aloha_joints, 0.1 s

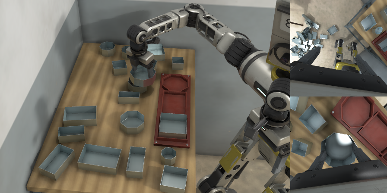R joints 122 89 -119 105 -90 102 -8, 326 -474 101, -15 -7 -99, -39 92 0, 80. L joints -10 137 47 120 -36 88 -127, 283 191 303, 0 0 -100, 0 -100 0, 110. Torso joints 382. Base. Camera 824 610 1065, -31 -66 -68, -91 42 1
[-0.172, 2.384, 0.815, 2.100, -0.629, 1.533, -2.209, 1.00, 2.133, 1.549, -2.073, 1.828, -1.567, 1.788, -0.132, 0.73, 0.382, 0.000, 0.000, 0.000]

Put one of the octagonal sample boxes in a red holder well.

[-0.171, 2.383, 0.815, 2.102, -0.630, 1.533, -2.208, 1.00, 2.139, 1.756, -1.996, 2.048, -1.566, 1.904, 0.159, 0.82, 0.382, 0.000, 0.000, 0.000]
